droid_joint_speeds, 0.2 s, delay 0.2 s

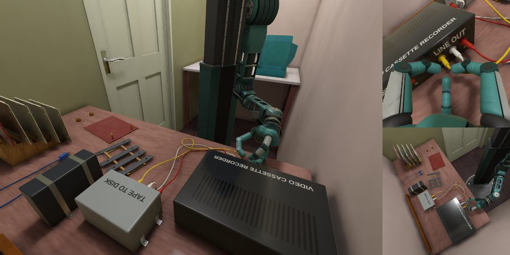R joints 19 -12 104 85 38 60, 374 -293 55, 15 -86 -49, -66 28 -70, 23, tips 0 -20 136, 17 10 136, -17 10 136. Torso joints 651. Base. Camera 640 -678 438, -72 46 -52, 53 85 1

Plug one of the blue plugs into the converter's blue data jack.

[-0.22, -0.05, 0.15, 0.08, 0.22, -0.14, 0.85, 0.000, 0.000, 0.000, 0.000, 0.000, 0.000, 0.000, 0.000, 0.000, 0.000, 0.000, 0.000, 0.00]
